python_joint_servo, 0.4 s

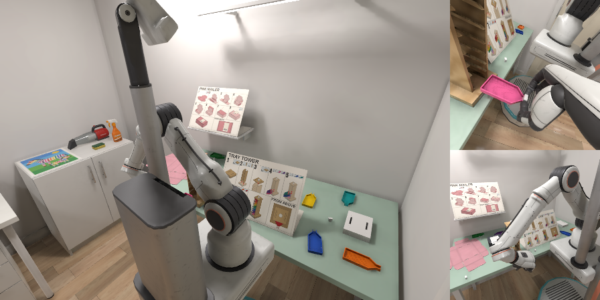R joints -94 39 98 -40 97 162, 111 430 845, 24 1 -97, 5 -100 0, 3, tips 25 49 154, 26 83 156, 9 64 89, -14 61 79, -31 59 72. Torso joints 527. Base. Camera -324 -359 1561, 66 62 -42, 66 -75 -5
arm.servo_j([-1.638, 0.677, 1.718, -0.700, 1.697, 2.821])
arm.gripper.move(0.003)
arm.move_thumb(0.025, 0.049, 0.154)
arm.move_index(0.026, 0.083, 0.156)
arm.move_middle(0.009, 0.064, 0.089)
arm.move_ring(-0.014, 0.061, 0.079)
arm.move_little(-0.031, 0.059, 0.072)
torso.move(0.527)
base.move(0.000, 0.000, 0.000)

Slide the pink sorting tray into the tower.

arm.servo_j([-1.628, 0.674, 1.726, -0.699, 1.678, 2.825])
arm.gripper.move(0.000)
arm.move_thumb(0.026, 0.053, 0.153)
arm.move_index(0.027, 0.077, 0.153)
arm.move_ring(-0.015, 0.060, 0.079)
arm.move_little(-0.031, 0.060, 0.071)
